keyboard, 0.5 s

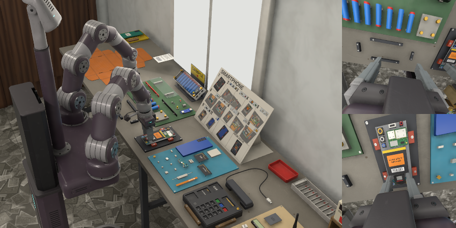R -105 1312 1692, 9 100 5, 48 0 -88, 38. L -199 1220 1922, 0 100 0, 46 0 -89, 94. Base. Camera 1354, 0 58 82, 100 0 0

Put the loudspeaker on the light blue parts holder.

R> f12
